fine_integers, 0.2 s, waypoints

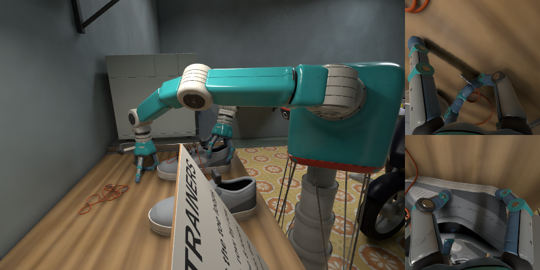R 370 172 53, 9 39 -92, -99 16 -3, 91, tips 0 -57 123, 59 0 123, 0 48 123, -54 0 123. L 614 297 1, 0 1 -100, 93 37 0, 0, tips 0 6 111, 94 0 111, 0 -7 111, -94 0 111. Base. Camera 100 817 364, 43 -85 -30, -89 -45 -3
36994,17218,5340,-18136,21189,3433,9138,0,-5694,12275,5872,0,12319,0,4784,12278,-5364,0,12294,61446,29713,119,-17638,-25947,-112,21,0,634,11068,9384,0,11076,0,-727,11072,-9405,0,11057,0,0,0

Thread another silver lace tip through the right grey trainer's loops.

37028,17306,5291,-18039,21272,3542,7725,-100,-2190,11777,1572,-1400,11718,-700,1388,11402,-580,-1200,10912,61446,29713,2619,-17617,-25963,-134,0,0,131,10771,9262,0,11194,0,71,10475,-9415,0,11059,0,5,-11
